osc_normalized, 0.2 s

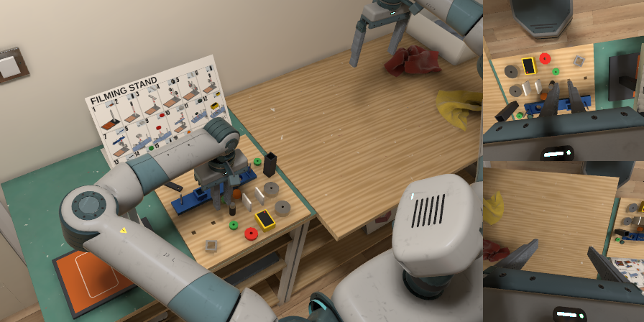R 683 -400 347, 0 0 -100, 0 100 0, 128. L 536 158 136, 0 0 -100, -9 100 0, 22. Camera -92 431 1123, 57 -30 -76, -44 -90 2

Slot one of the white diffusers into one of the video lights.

[0.000, -0.002, -0.001, 0.000, 0.000, 0.000, -1.00, 0.072, -0.238, -0.119, 0.000, 0.000, 0.000, 0.66]
